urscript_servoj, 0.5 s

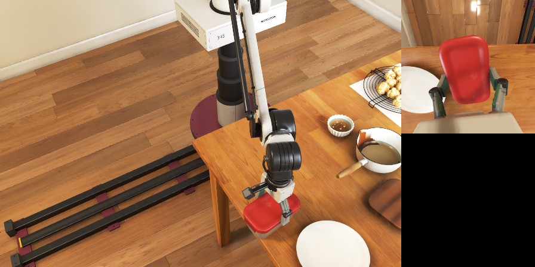R joints 23 78 117 -3 92 59, 853 -357 71, -5 -4 -100, -99 -14 6, 94. Torso joints 379. Camera 1359 -767 1107, -63 26 -73, 46 88 -8
servoj([0.3943, 1.3633, 2.0416, -0.0551, 1.6031, 1.0344])
rq_move(64)
set_torso([0.379])

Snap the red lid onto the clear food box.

servoj([0.4111, 1.3568, 2.0780, -0.0059, 1.5718, 1.0147])
rq_move(85)
